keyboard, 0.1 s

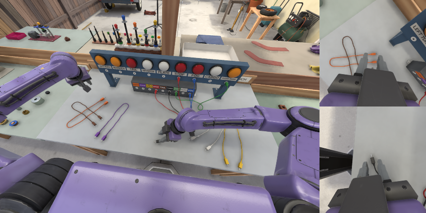R 11 554 180, -50 87 -5, -9 0 100, 29. L -424 433 451, -27 87 42, 84 0 54, 30. Base. Head 7 56. Camera 624, 0 83 56, 100 0 0

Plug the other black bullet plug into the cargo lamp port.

-
